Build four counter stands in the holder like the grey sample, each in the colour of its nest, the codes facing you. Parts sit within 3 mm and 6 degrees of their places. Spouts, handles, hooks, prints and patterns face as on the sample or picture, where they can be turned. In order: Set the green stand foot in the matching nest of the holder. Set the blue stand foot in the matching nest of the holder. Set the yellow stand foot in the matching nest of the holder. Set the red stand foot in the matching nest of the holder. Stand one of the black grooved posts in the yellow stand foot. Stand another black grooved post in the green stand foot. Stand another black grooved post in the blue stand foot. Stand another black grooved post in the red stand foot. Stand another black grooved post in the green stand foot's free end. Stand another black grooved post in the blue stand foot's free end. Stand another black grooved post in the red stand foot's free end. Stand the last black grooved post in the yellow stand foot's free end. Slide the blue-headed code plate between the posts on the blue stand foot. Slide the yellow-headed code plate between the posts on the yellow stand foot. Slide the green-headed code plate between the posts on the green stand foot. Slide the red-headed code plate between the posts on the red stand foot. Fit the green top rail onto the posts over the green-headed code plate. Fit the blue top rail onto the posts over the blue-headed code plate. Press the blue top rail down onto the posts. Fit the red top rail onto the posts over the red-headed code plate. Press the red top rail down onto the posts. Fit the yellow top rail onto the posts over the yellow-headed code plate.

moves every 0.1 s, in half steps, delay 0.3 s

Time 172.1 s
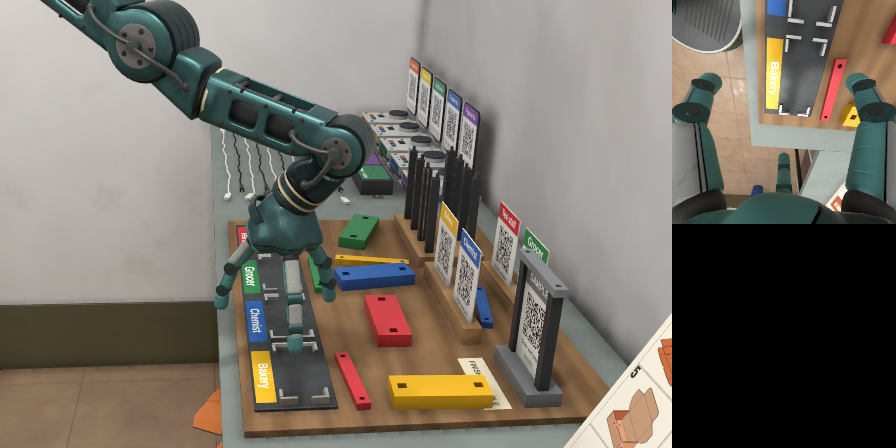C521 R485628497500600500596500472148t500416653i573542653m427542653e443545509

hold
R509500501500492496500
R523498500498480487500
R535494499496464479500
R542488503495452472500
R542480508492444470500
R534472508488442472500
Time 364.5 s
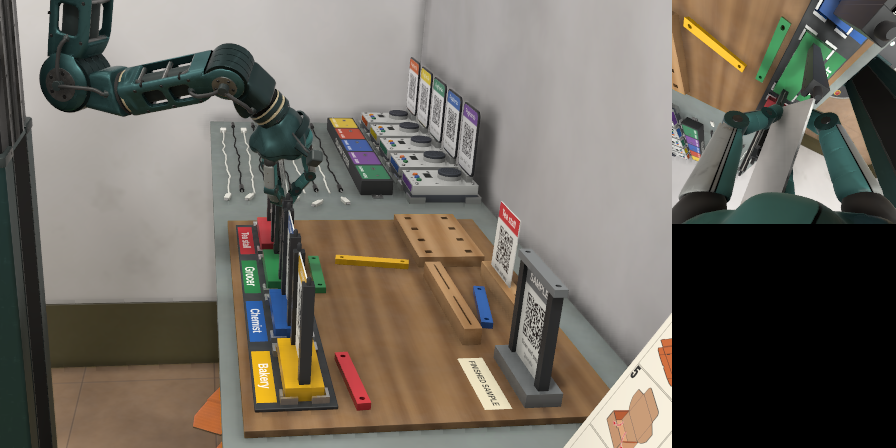C521 R481617579505596527401509488000t500490652i505503651m494503652e398574582

R500470500
R500466500
R500464500
R502464501
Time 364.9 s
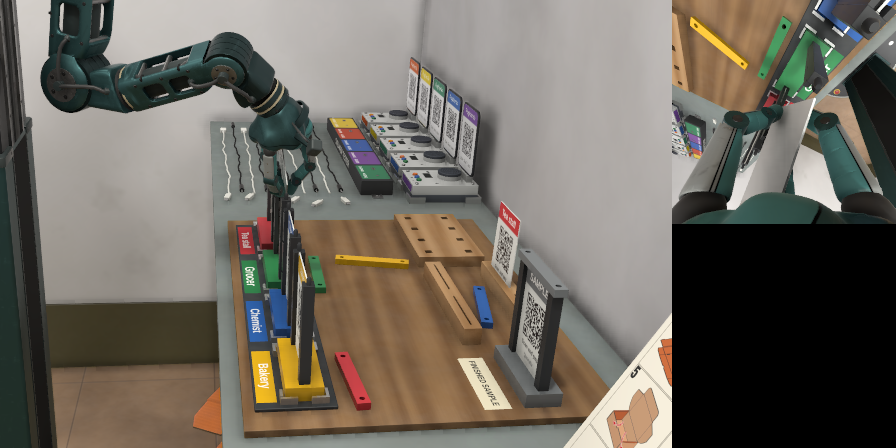C521 R481613579505596527401509488000t500490652i505503651m494503652e399574582

R502468501
R500470500
R500476500
R500484500
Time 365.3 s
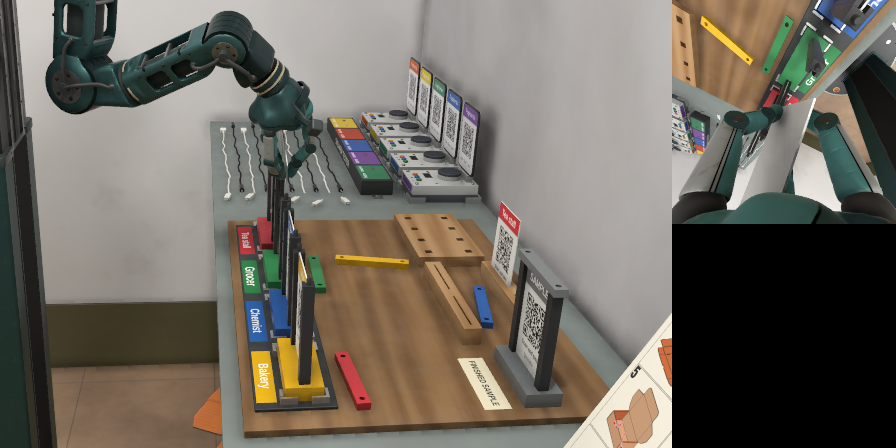C521 R481605579506596527401509488000t500490652i505503651m494503652e401574581

R500492500
hold
hold
R500498500
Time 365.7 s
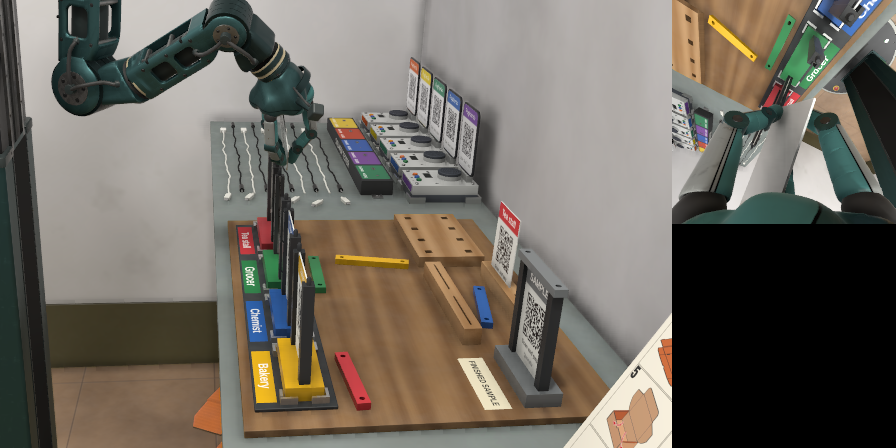C521 R481600579505596527401509488000t500490652i505503651m494503652e404575580

R502488501
R507480500
R526490499500502493500
R549508498501502487500
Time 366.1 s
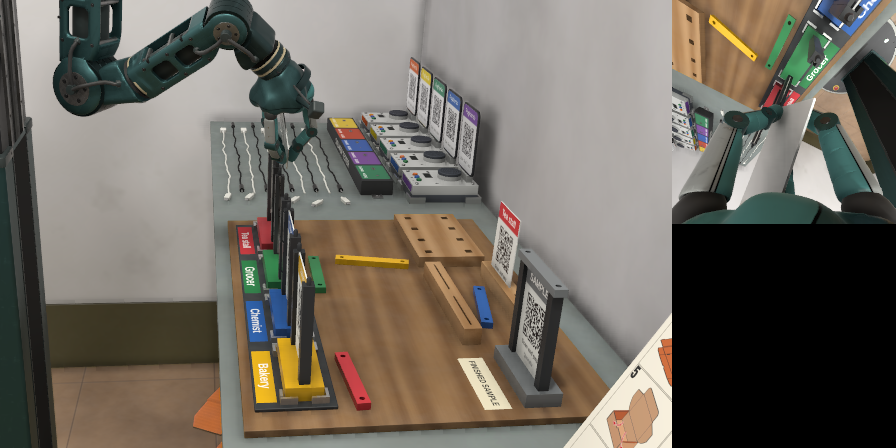C521 R481599579505596527401509488000t500490652i505503651m494503652e404575580

R575524497502502492500
R594534496503500502500
R606540496503500506500
R610542494505500507500
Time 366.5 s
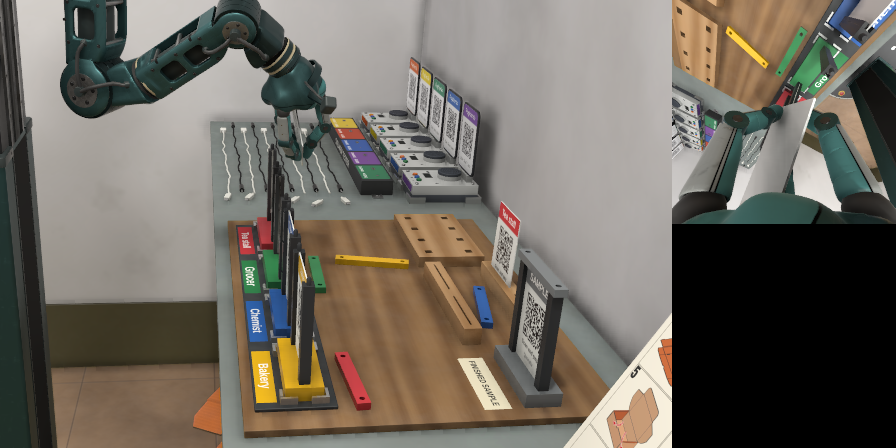C521 R488599579511596527402514489000t500490652i505503651m494503652e407575579

R604540495507500508500
R597538496506500510500
R587534497505500512500
R580530497504500514500
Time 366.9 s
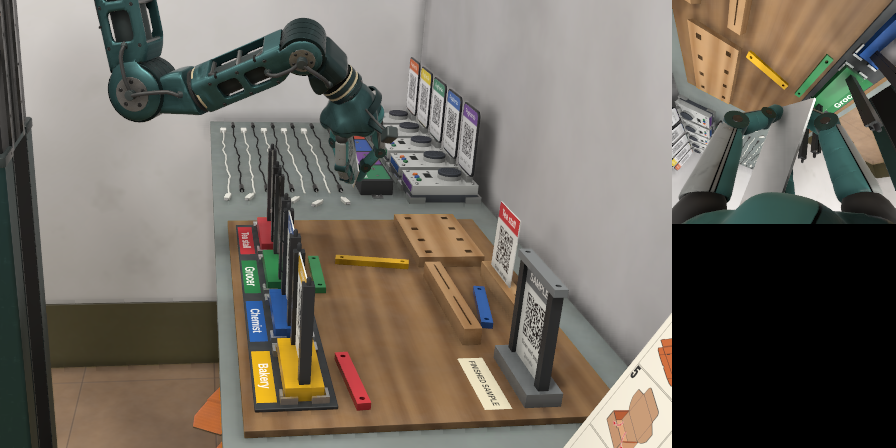C521 R511607578505595531401509489000t500490652i505503651m494503652e426574574

R574528496502500513500
R572526495500498507500
R566524497501500503500
R561524498500500500500
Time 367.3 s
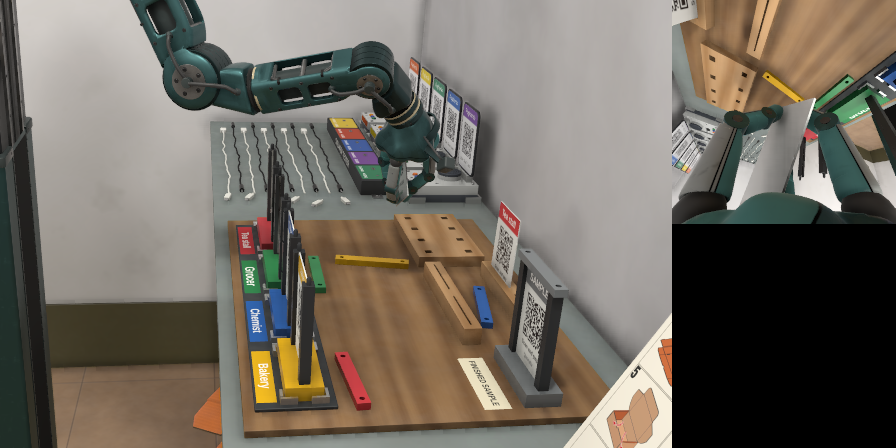C521 R530614577495594534401499489000t500490652i505503651m494503652e448568570

R549520498
R535514499
R517508498
hold
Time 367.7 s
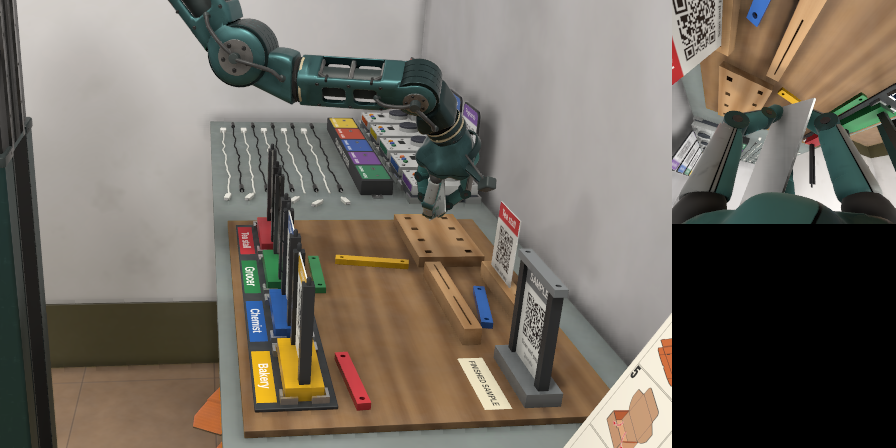C521 R544620577492593535401496488000t500490652i505503651m494503652e465557567

hold
hold
hold
R500510500e500508500
